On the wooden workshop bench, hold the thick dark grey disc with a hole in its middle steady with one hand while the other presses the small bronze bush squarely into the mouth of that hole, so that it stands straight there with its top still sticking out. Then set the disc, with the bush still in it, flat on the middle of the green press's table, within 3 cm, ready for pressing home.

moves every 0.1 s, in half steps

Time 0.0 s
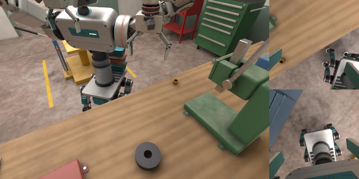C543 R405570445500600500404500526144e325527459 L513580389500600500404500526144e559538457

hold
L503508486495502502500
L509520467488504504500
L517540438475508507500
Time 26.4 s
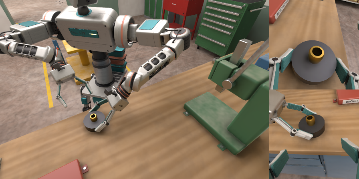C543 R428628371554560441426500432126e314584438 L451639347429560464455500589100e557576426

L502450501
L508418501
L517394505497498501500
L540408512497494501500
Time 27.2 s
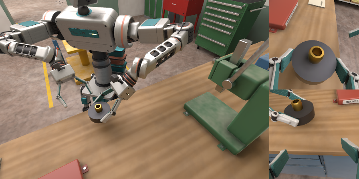C543 R428627370554560441426500432126e314584438 L460624349430561462451499587100e563572435

hold
hold
hold
L503492503497500501500
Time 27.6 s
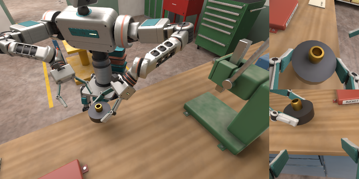C543 R428627370554560441426500432126e314584438 L460624349430561462451499587100e563572435

L506492502
L526490506497494501500
L549490511499490502500
L584490517499484502500
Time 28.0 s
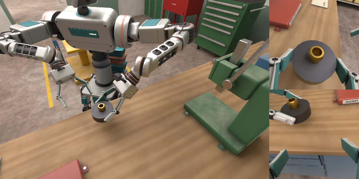C543 R428628370554560441426500432126e314584438 L464623350432561459448500586100e565573438

L608492522499480502500
L622494524499476502500
L628496526499474502500
L630496525499474502500e532614597
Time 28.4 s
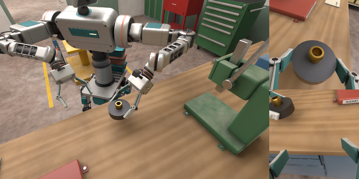C543 R428628370554560441426500432126e314584438 L484623353438560450437500578100e573587452

L630496525499474502500
L632496525499474502500
L633496528499474502500
L633494528498474499500
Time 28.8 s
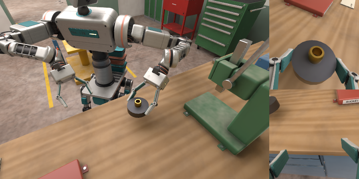C543 R428628370554560441426500432126e314584438 L505624356445560442427499568100e576603467

L634494526498474499500e497560576
L632494525498474499500e495548571
L634494526500472500500e494542569
L634494526500472500500e492534562
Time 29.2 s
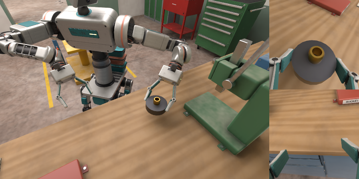C543 R428628370554560441426500432126e314584438 L527624360455560434417500556100e575613479

Re500508500 L633494528500474500500e492528557
L631494527498474499500e492524553
L631494527498474499500e491522548
L631494527498474499500e492518542
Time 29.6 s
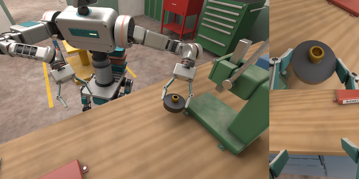C543 R428628370554560441426500432126e314585438 L548625363465560428410500543100e574617488

L633492528498474499500e493512538
L633492528498474499500e495504533
L631492527498474499500
L632490525498474499500
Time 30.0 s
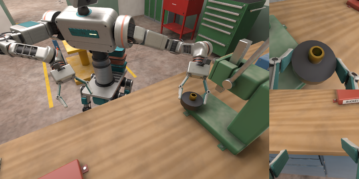C543 R428628370554560441426500432126e314586438 L570625367476560424405500530100e573619493

L630492525498472499500
L621492515498468499500
L604494499500464500500
L569498478500464500500
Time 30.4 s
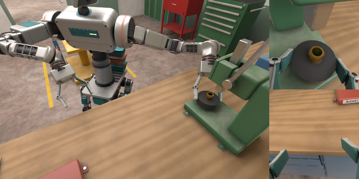C543 R428628370554560441426500432126e314586438 L590626368490561421401499512100e573619495

L537504463498466499500
L511514468498476499500
L501518481
L496512494
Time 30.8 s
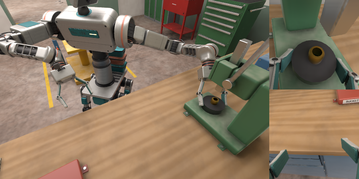C543 R428628370554560441426500432126e314586438 L593629364501560420400500499100e573619492

L496502500
hold
hold
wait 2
L499492502
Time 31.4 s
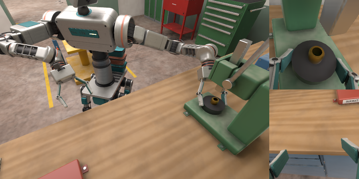C543 R428628371554560441426500432126e314586438 L593629364501560420400500499100e573620493

hold
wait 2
L498492504
hold
hold
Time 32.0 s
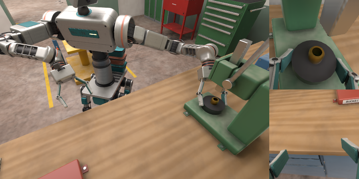C543 R428628370554560441426500432126e314585438 L593629364501560420400500499100e573620492

hold
L499498502500500500526
hold
hold
hold
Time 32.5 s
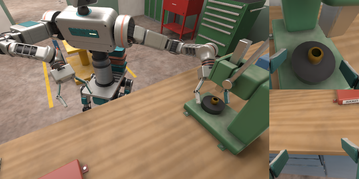C543 R428627371554560441426500432126e314585438 L593628364501560420400500499126e573619492

hold
hold
L498498504
L498492516
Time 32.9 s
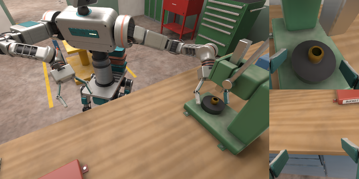C543 R428628371554560441426500432126e314586438 L593629364501560420400500499126e573619492

L497482533499500497500
L495462561
L497442583
L498430596
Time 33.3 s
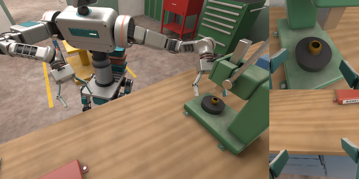C543 R428628371554560441426500432126e314586438 L592622374502560420400501499126e572620498

L497428598
L498438585
L497450566
L499470540
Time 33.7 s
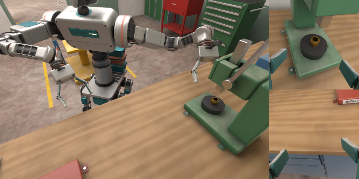C543 R428628371554560441426500432126e314586438 L592613387502560420400501499126e570620506

hold
hold
hold
L500498500
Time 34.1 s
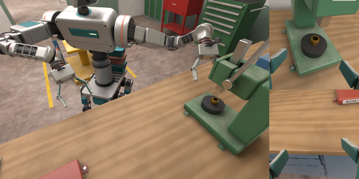C543 R428628371554560441426500432126e314586438 L592612388502560420400501499126e570619508

hold
hold
hold
hold
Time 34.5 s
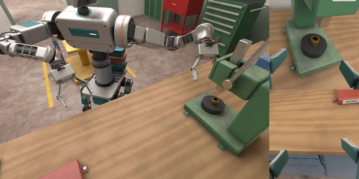C543 R428628371554560441426500432126e314585438 L592611388501560420400501499126e570619508

hold
hold
hold
hold
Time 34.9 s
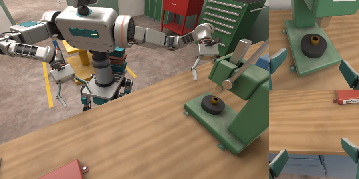C543 R428628371554560441426500432126e314585438 L592611388501560420400501499126e570619508

done
